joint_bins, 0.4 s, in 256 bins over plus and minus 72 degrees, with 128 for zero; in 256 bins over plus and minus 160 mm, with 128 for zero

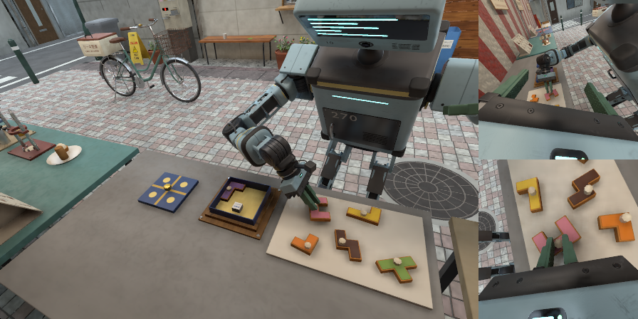R joints 88 29 -58 106 -97 77 -29, 478 -14 51, -5 60 -80, 100 8 1, 17. L joints 53 68 18 131 -39 66 -54, 338 225 347, 11 -97 -23, -90 0 -43, 110. Torso joints 345. Camera 1006 155 651, -61 -51 -61, -57 81 -11

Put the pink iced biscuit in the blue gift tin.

132 135 134 138 124 129 153 30 128 128 128 128 128 128 128 255 128
